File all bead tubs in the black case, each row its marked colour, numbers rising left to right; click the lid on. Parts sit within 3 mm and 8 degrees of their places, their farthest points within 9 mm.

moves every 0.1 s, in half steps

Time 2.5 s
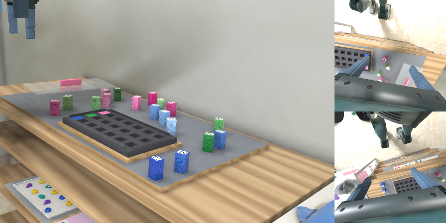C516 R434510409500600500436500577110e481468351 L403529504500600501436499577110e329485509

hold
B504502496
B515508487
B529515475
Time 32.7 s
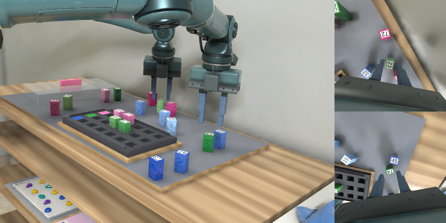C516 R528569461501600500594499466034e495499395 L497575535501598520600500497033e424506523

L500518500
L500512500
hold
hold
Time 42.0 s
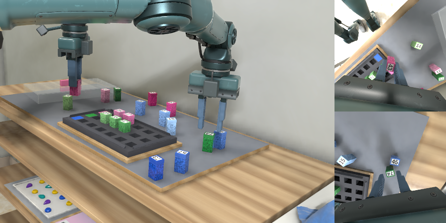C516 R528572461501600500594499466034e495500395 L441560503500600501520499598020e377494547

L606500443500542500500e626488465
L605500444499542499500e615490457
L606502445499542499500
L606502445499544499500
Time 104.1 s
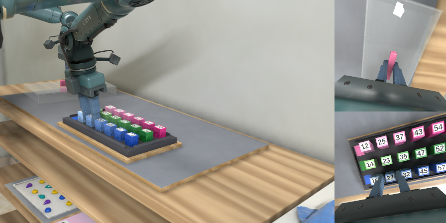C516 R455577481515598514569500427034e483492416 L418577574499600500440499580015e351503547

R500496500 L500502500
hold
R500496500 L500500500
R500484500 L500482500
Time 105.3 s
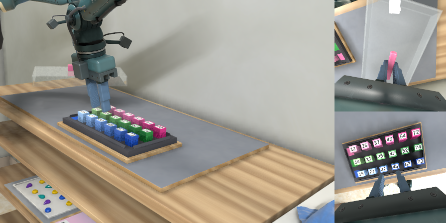C516 R464564465515598514569500427034e490481399 L433559547499600501478498598015e357498548

R539486431 L566500379497552500500e581482502
R539486431 L566500379499552499500e585480498
R537486429 L564498380499552499500e595480491
R537486429 L564498377500552500500
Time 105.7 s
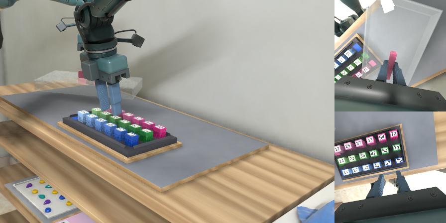C516 R472561450515598514569500427034e494479382 L447559522499600501515499599015e374494547

R539486431 L566498379500552500500
R539484431 L566500379499552499500
R539486431e493494411 L564500380499552499500e609490457
R537486429 L564500383500550500500e612492445
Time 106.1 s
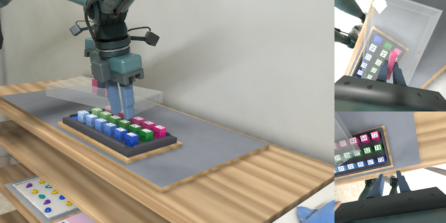C516 R480558436515598514569500427034e494478363 L460559497500600501551499586015e397492541

R539486431 L563504387500548500500e602496441
R537486432 L551520404499540499500
R534488435 L537534429499530499500
R526488452 L520538463500516500500
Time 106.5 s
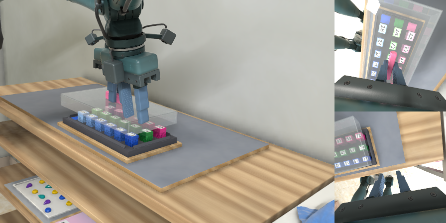C516 R488555422515598514568500427034e490480345 L470564479500600501572499570015e415494530

R517492469 L509534489500506500500
R509496486 L500520500
R503500494 L499508501
hold
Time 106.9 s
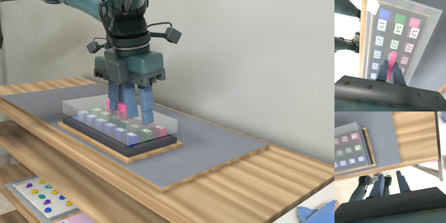C516 R489555419515598514569500427034e488482339 L470568478500600501573499569015e417496529

hold
hold
L501502501
L501506501
L501510501
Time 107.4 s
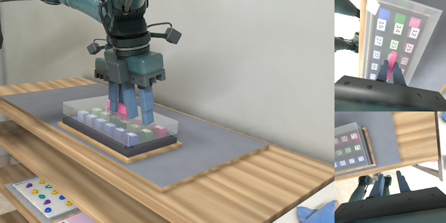C516 R489555419515598513568499427034e489482339 L471569479500600501572499569015e418497529

L500510500
L500510500
L500510500
L500512500
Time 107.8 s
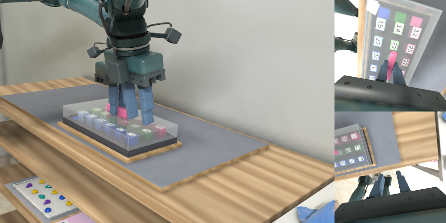C516 R489555419515598513568499427034e489482339 L471571479500600501572499569015e418498528

L500512500
L500514500
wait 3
L501506501
L501502501
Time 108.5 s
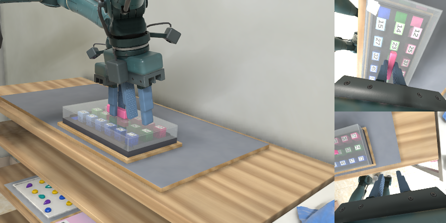C516 R489555419515598514568499427034e489482340 L470571479500600501572499569015e418498528

L501498501
L501496501
hold
hold
L501494501500500500518
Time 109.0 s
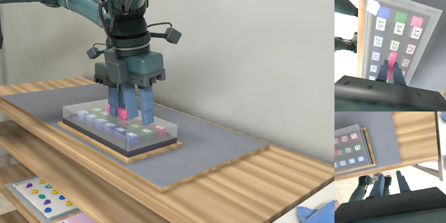C516 R489555419515598513568499427034e489482339 L470571479500600501572499569015e418498529

hold
L500494500
L500498500
L500498500
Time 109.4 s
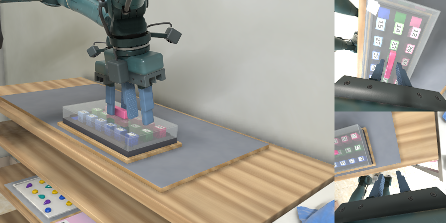C516 R489555419515598514568499427034e489482339 L471570479500600501572499569033e418498529

L500494500
L499478499e499482499
L499458501e493470501
L489438511
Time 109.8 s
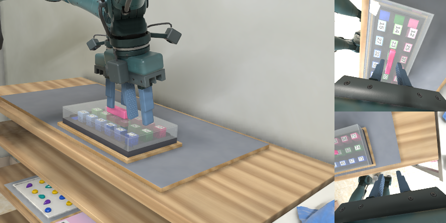C516 R489555419515598513568499427034e489482339 L470564479500600501572499569033e417495529

L476426524
L453426546
L433436566
L418452579e399482555
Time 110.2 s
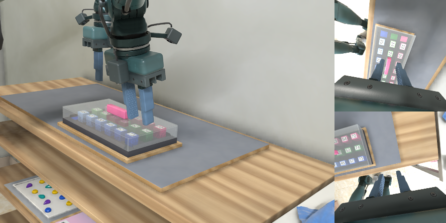C516 R489555419515598514568500427034e488482339 L460550490501600501572499569033e405488536

L418466579e392488550
L430478566
L450488549
L473494527
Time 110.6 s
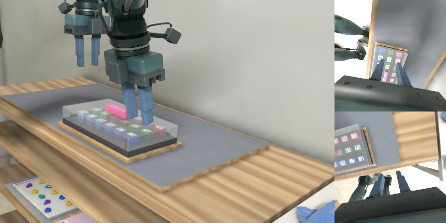C516 R489555419515598514568500427034e489481340 L447545502500600501572499569033e386488544

hold
hold
hold
hold
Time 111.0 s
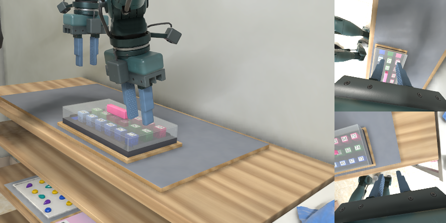C516 R489555419515598513568499427034e489481340 L446545502500600501572499569033e384488545

hold
hold
hold
hold
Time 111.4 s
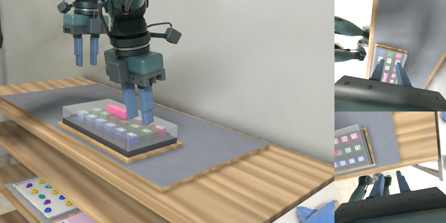C516 R489555419515598513568499427034e489481340 L446545502500600501572499569033e384488545

hold
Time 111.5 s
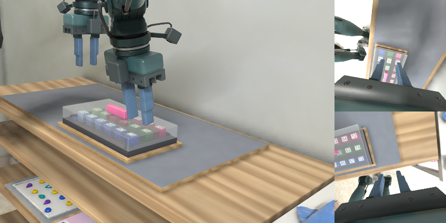C516 R489555419515598513568499427034e489481340 L446545502500600501572499569033e384488545

hold
hold
hold
hold
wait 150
done
